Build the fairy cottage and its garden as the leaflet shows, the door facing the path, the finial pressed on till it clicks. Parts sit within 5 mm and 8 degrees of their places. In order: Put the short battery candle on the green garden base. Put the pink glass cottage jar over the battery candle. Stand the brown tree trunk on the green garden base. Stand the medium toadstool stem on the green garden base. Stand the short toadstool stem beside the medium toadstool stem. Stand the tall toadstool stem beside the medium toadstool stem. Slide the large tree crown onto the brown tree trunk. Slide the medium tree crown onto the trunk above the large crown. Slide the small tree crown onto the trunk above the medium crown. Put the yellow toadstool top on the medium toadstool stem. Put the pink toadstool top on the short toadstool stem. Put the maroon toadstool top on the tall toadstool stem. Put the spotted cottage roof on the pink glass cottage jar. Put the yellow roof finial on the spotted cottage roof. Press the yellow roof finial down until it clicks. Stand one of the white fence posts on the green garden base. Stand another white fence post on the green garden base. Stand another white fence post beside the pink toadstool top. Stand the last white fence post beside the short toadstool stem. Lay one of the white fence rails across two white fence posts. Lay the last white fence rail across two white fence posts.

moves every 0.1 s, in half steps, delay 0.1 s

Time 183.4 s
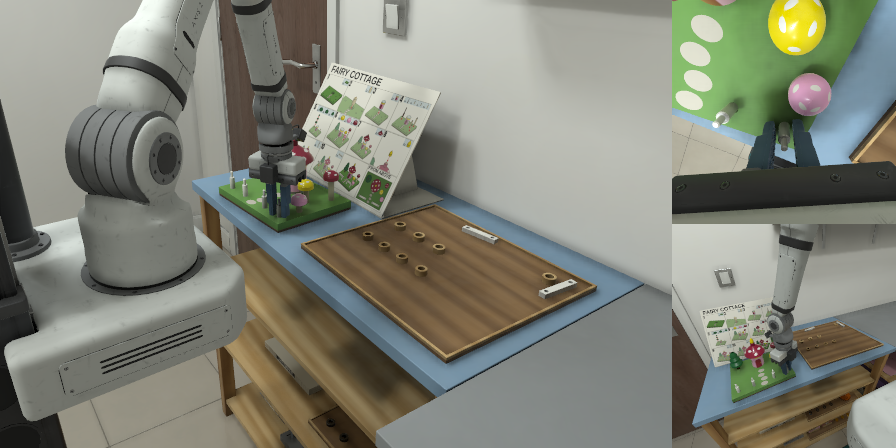C526 R467626525501600500591499460023e454483487

hold
hold
R498482499
R500464500
R503442499502498501500
R513436497500496500500
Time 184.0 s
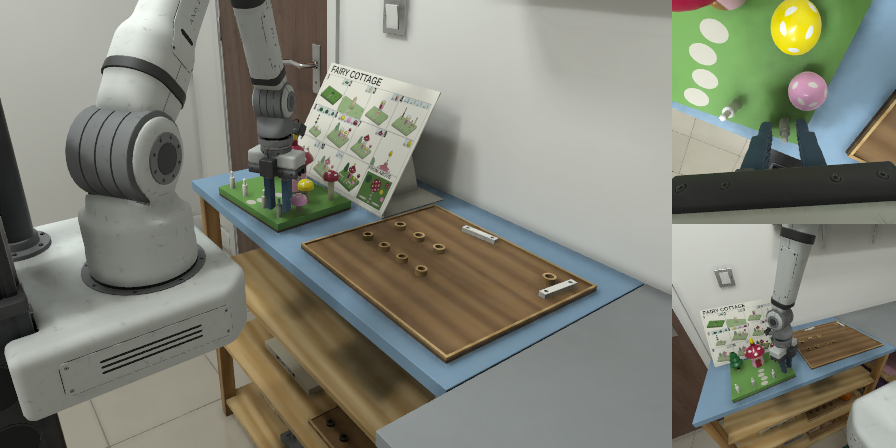C526 R467621525501600500591499460026e453481485

R534442495500490500500
R560458493500482500500
R586476490500472500500
R602490489500466500500
R610500487498464499500
